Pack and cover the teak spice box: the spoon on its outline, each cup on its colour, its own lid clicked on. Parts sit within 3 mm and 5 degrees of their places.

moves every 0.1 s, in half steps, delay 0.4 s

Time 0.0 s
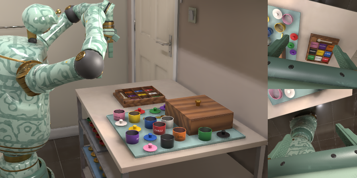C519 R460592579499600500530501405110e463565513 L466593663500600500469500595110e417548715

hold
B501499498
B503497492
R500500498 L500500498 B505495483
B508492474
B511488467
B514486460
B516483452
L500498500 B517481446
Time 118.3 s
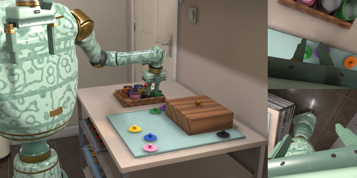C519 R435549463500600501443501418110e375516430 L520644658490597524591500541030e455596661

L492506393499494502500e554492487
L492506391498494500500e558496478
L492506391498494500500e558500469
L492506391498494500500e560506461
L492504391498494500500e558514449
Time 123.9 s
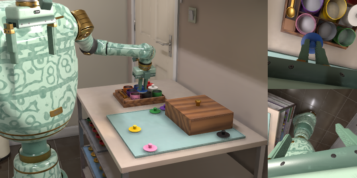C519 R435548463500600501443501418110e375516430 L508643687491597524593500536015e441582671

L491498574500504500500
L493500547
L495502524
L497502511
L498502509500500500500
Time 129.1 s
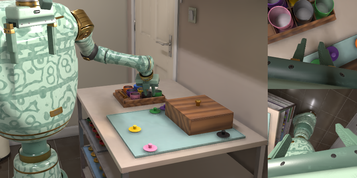C519 R435548463500600501443501418110e375516430 L520647665517585550595498469030e446590667

L503502487500504500500
hold
hold
L500500500
hold
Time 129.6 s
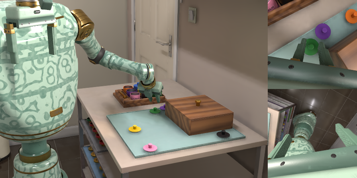C519 R435548463500600501443501418110e375516430 L524648650525582552590500457030e453592664

L500504500
L500526500
L500546500
L500548500
L500540500
L498522499
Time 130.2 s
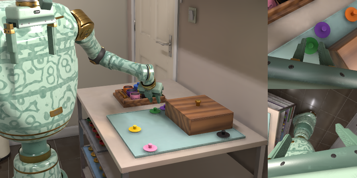C519 R435548463500600501443501418110e375516430 L524651650525582552590500456030e453593664

hold
hold
hold
L500500502500500500478
hold
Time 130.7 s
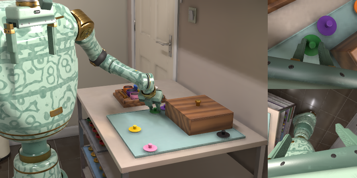C519 R435548463500600501443501418110e375516430 L524659650525582552590500456030e454594662

hold
hold
L500494500
L500472500500502500500
L499450506500506500500
L499446539500510500500
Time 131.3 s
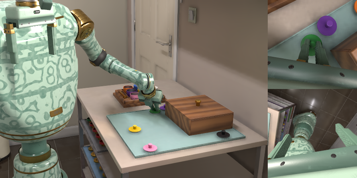C519 R435548463500600501443501418110e375516430 L524659650525582552590500456015e454594662

L499450572500516500500
L499456591500516500500e451446537
L501460597501512498500e437480513
L501464598501510498500e433512494
L499466599502512500500e438526484
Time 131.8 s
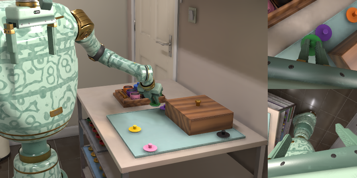C519 R435549463500600501443501418110e375516430 L524647660530582548585500448015e449585669

L496476596502514500500e452528481
L499486589501514498500e467508492
L501500562501514498500e483502496
L500510533502512500500e490506494
L499510513500508500500e495506495
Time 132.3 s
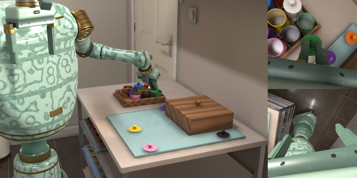C519 R435549463500600501443501418110e375516430 L524639684534582545580500439015e434586669

hold
L500500498500500500500
hold
hold
L519508518
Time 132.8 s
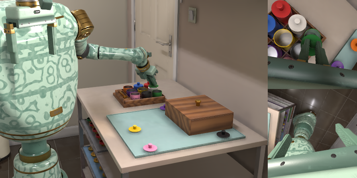C519 R435549463500600501443501418110e375516430 L524640693539582542574500433015e431586668

L535516533
L529524526
L511528512
L500526502
L498524500
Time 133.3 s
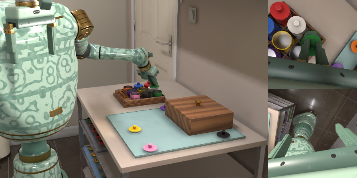C519 R435548463500600501443501418110e375516430 L528642697538582542574500433015e435586669

L502526500
L502528501
L500526500
L499534502
hold
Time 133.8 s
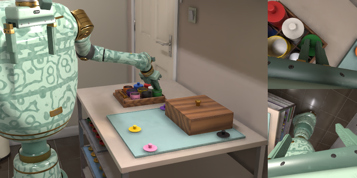C519 R435548463500600501443501418110e375516430 L530649698539582542574500433015e438588667

L499528502
L500514502
L500498502
L500496502
L500496500
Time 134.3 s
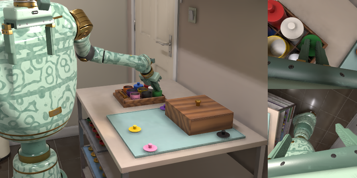C519 R434549462500600501443501418110e375516430 L530650698540581544574500433015e438589667

hold
hold
hold
L500498500500500500515
hold
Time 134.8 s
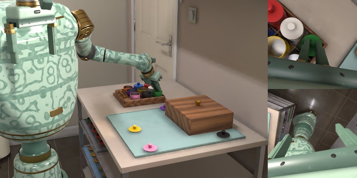C519 R435548463500600501443501418110e375516430 L530649698539582542574500433015e438588668

hold
hold
L500496500
L500476500e497496503
L503456497497500503500e500486508
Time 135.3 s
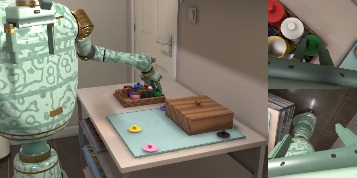C519 R435548463500600501443501418110e375516430 L530649698539582542574500433030e438588668

L524462482492502508500e530480513
L550480461487504513500e564480511
L568496450487504513500e581486503
L577502444488504511500
L578506442490502509500
